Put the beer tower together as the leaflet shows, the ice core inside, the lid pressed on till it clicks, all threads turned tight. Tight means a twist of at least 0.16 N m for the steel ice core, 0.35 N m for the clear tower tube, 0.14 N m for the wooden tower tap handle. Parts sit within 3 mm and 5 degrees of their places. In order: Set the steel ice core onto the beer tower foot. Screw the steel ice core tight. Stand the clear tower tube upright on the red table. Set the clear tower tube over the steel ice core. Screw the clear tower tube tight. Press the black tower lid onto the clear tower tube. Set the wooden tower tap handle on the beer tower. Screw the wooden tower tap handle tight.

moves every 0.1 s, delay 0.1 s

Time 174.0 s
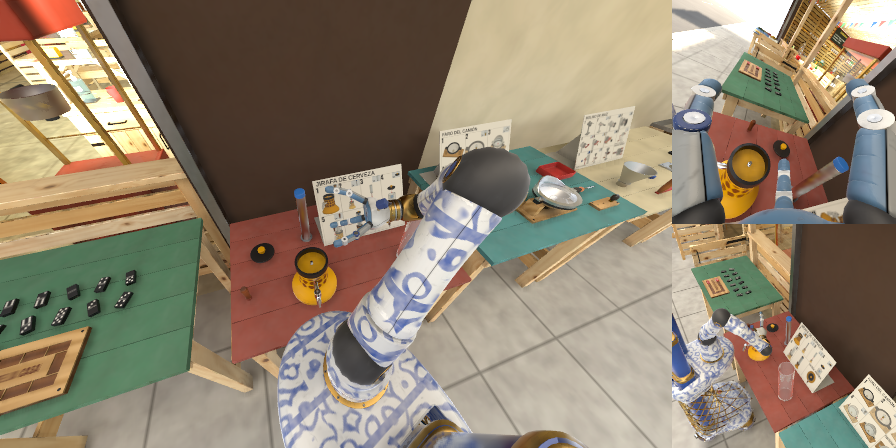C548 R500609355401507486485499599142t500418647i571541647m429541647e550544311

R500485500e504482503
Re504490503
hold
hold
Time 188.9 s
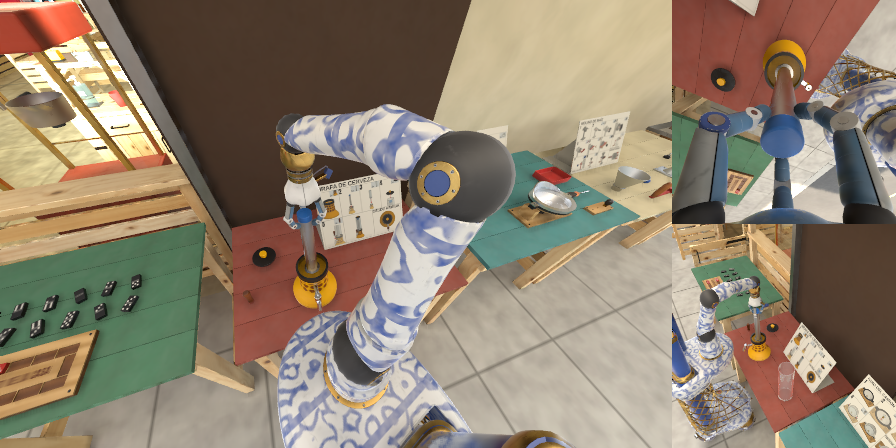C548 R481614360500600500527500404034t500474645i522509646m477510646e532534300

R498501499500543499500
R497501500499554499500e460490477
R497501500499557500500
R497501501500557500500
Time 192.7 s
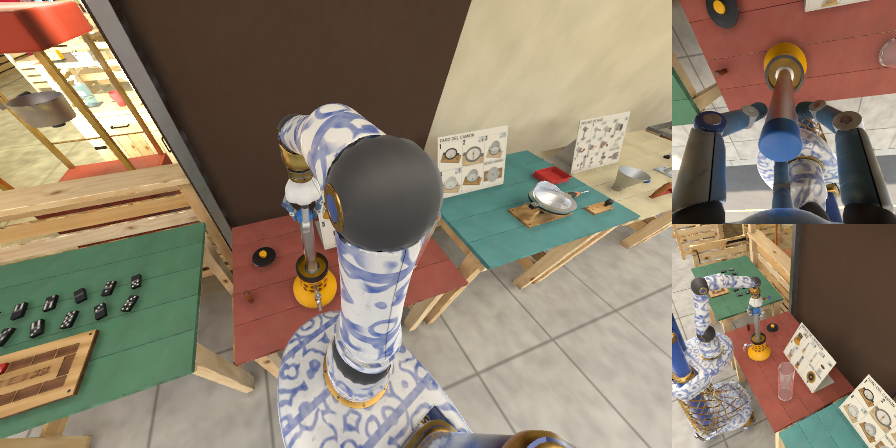C548 R481614361500600499595500467047t500467646i526512646m470513647e510529289

Rm499505500
R500499499500496500500
R499498498501478500500m501500500
R498497496501458500500m501500500
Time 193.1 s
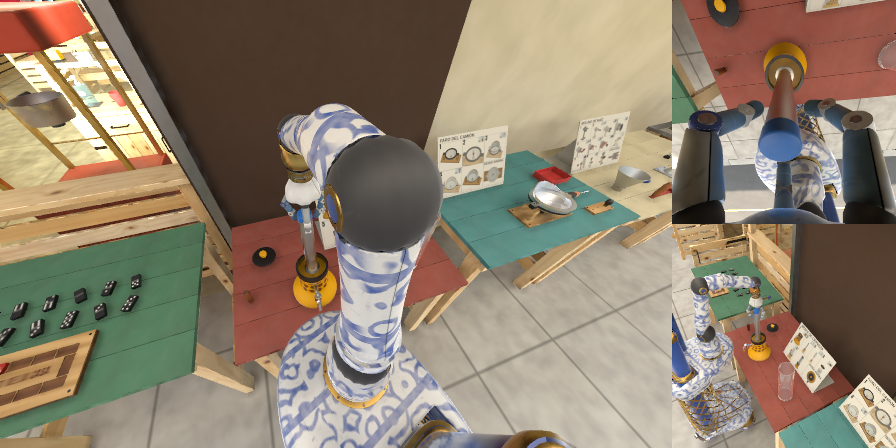C548 R481614360500600499598500480055t500465646i530517647m469518646e510529288

R499498497501447500500
R500499499501445500500
R500500500501445500500
R500500500501444500500
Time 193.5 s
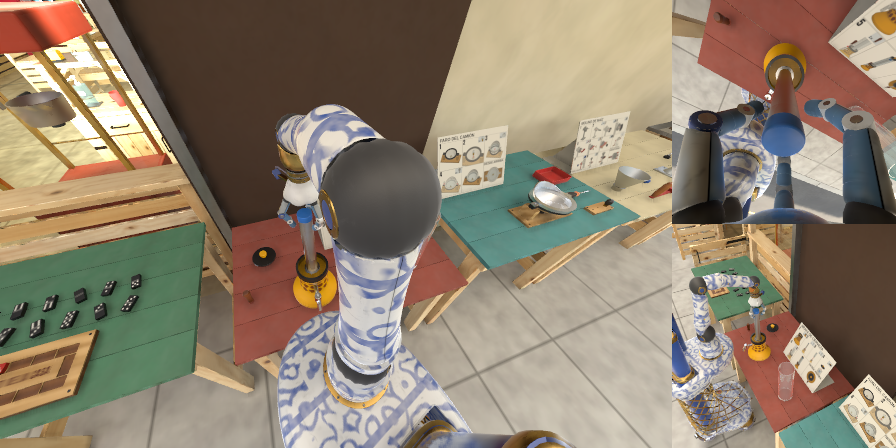C548 R481613360500600500584500554054t500465646i531517647m469518646e509529287

R500500500501444500500
R501500500501445500500
R500500500501445500500
R500499500501444499500
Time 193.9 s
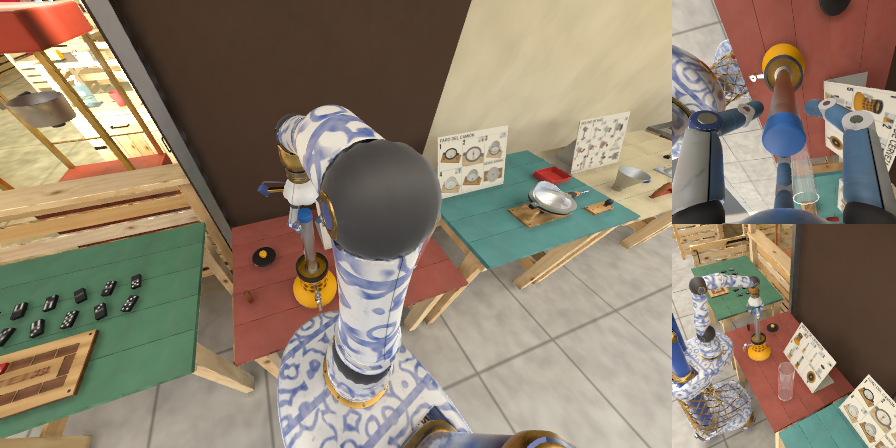C548 R481613360500600500520500598054t500465646i531517647m469518646e509529286

R500499500501445499500
R500500500501445500500
R500500500500445500500
R500500500500444499500
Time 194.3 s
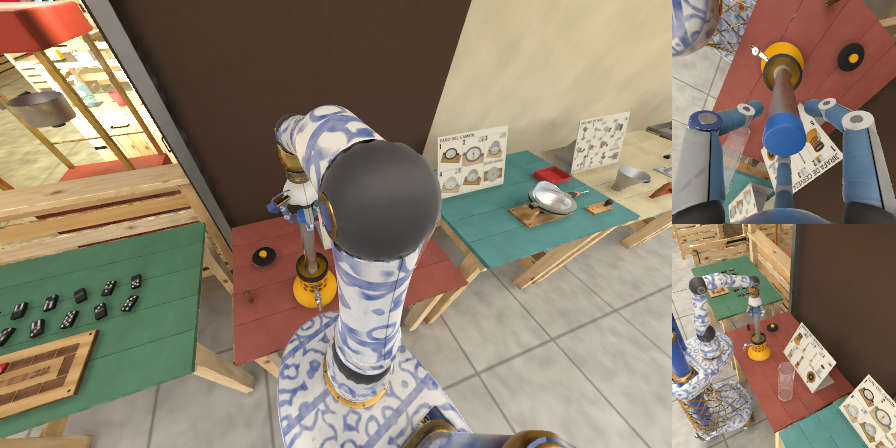C548 R481613360500600500444500583054t500465646i531517647m469518646e509529286

R500500500501444499500
R500500500501444500500
R500500500501444500500
R500500500501445500500
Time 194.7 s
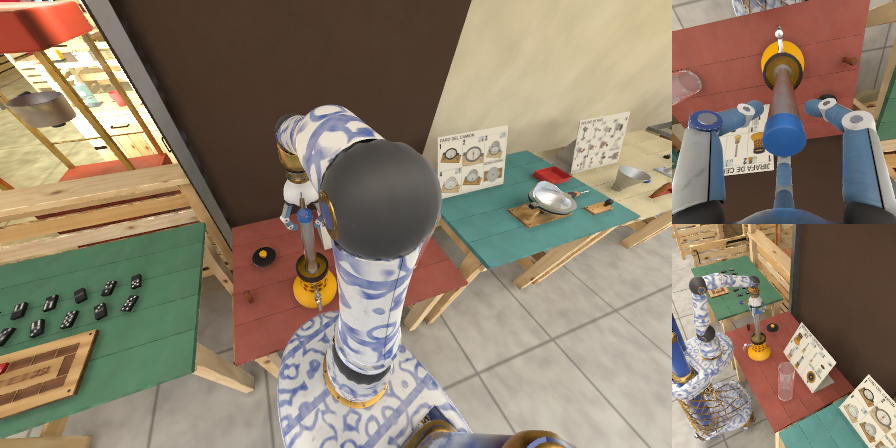C548 R481613360500600500401500517054t500465646i531517647m469518646e509529287

R500500500501445500500
R500499499501444499500
R500500500501445499500
R500500500501444500500
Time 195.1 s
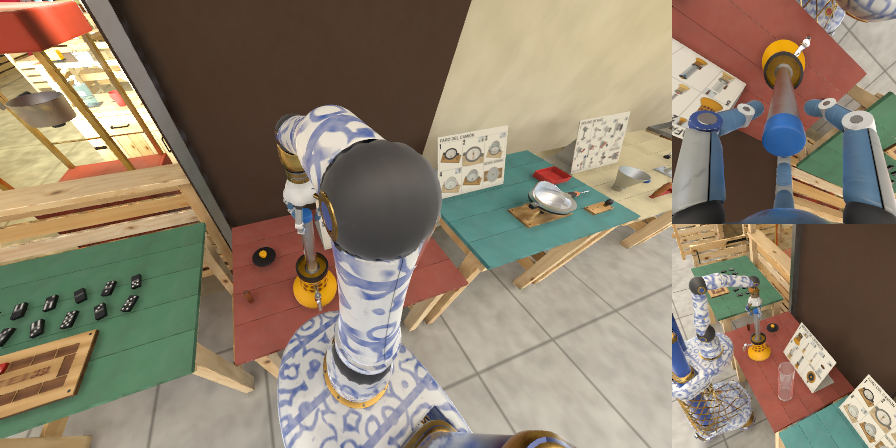C548 R481613360500600500419500441054t500465646i531517647m469518646e509529286

R500500500500445500500
R500499500501448500500
R500500500501467500500
R501500500500487500500
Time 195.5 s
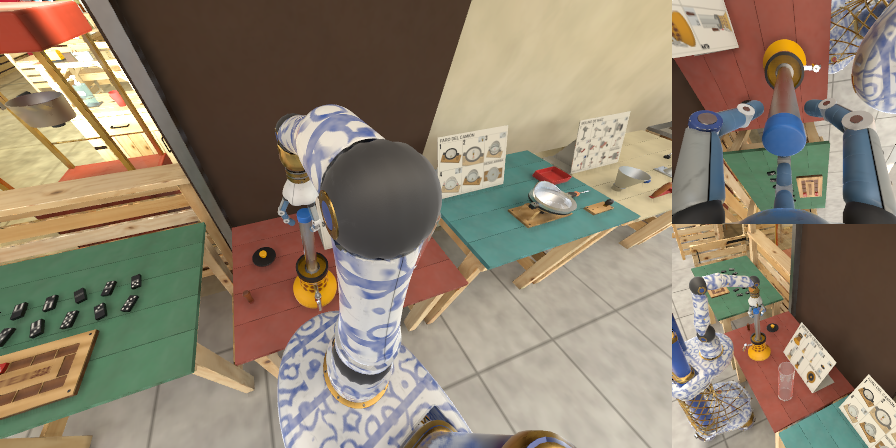C548 R481613360500600500474500403054t500465646i531517647m469518646e509529286

hold
hold
Rt500502500i497499500m502499500
Rt500507500i493496500m507496500
Rt500511500i490494500m510494500
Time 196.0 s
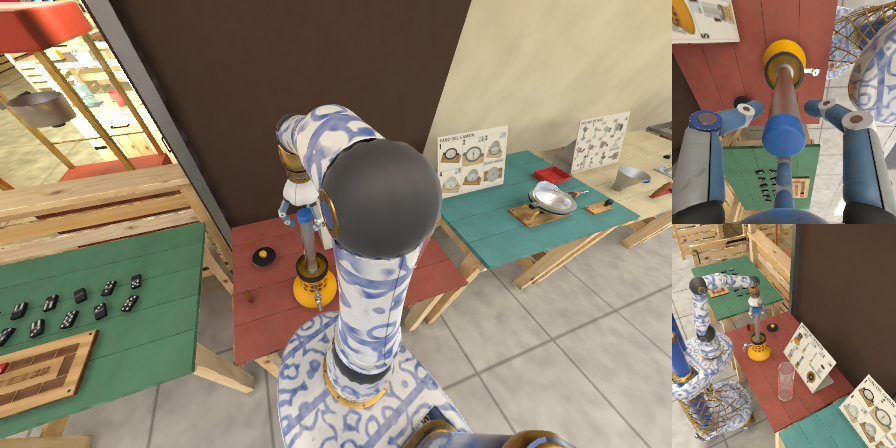C548 R481613360500600500476500403052t500466646i529517647m470517646e510529287

Rt500511500i490494500m510494500
Rt500505500i496498500m504497500
Rt500504498i493497497m506496497
Rt500511495i484491492m515491492
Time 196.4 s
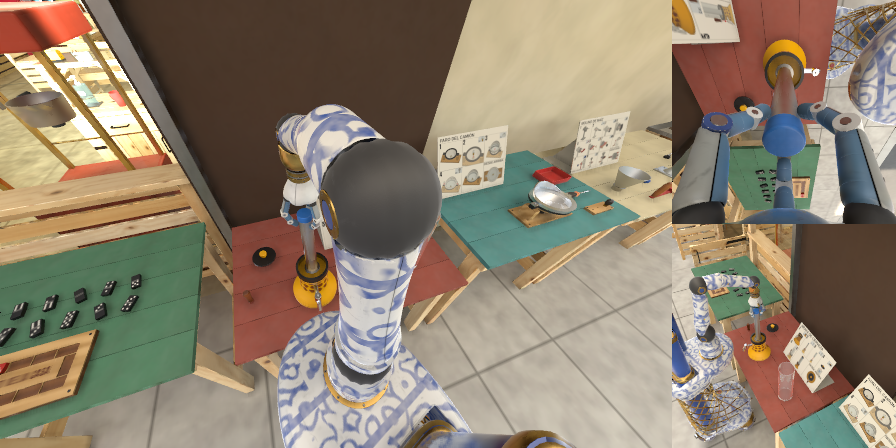C548 R481613360500600500476500403036t500474647i522513647m477513647e510529287

Rt500518491i476487486m523486486
R500499500500504500500i477487487
R500499500500523500500m522488488
R500499500500544500500m522487488
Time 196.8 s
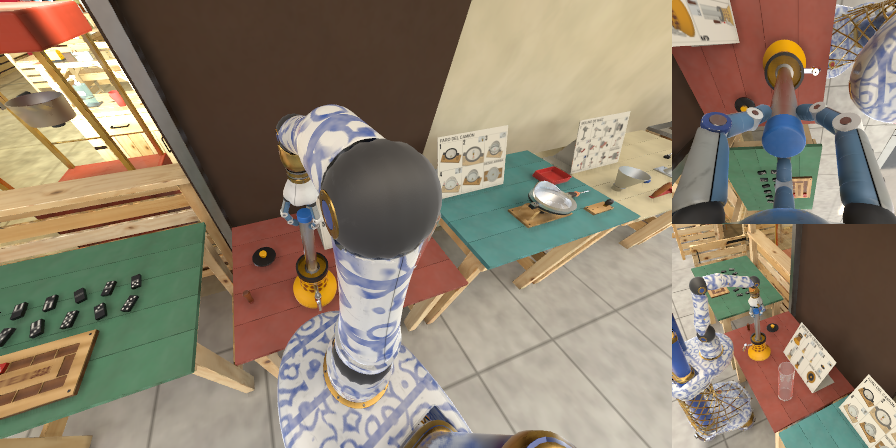C548 R481614360500600500464500407034t500475646i522512646m478513646e510529286

R500499500499555500500
R500499500499558500500
R500499500499558500500
R500499500499558500500
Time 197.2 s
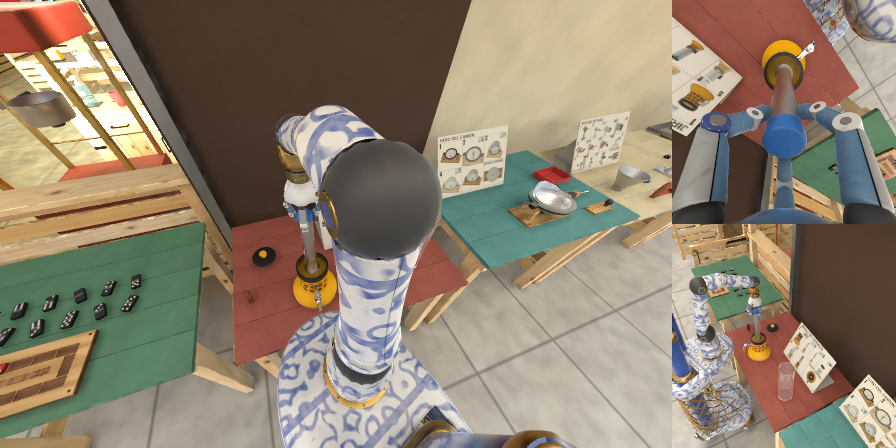C548 R481614360500600500408500462034t500476646i522511646m478513646e509529286

R500499500499558500500
R500499500499558500500
R500499500499558501500
R500499500499558501500
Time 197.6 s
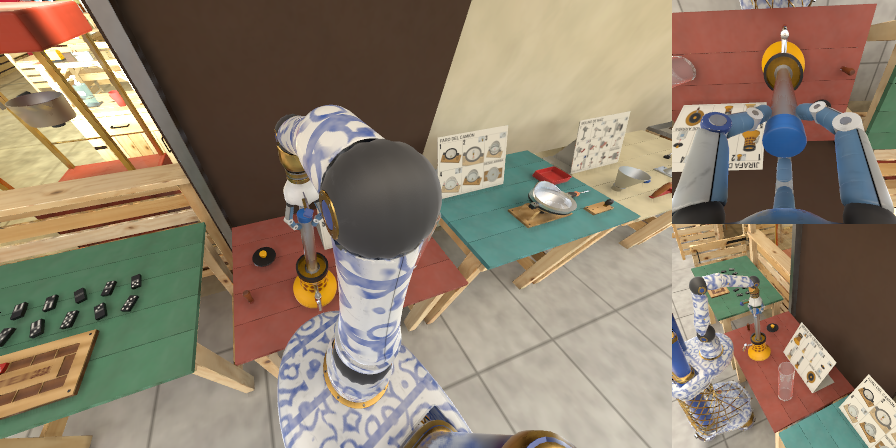C548 R481614359500600500409500542034t500476646i522511646m479513646e510529287

R500499500499559500500
R500500500499558500500i477489487m520486488
R500500500500558500500
R500499500500558500500
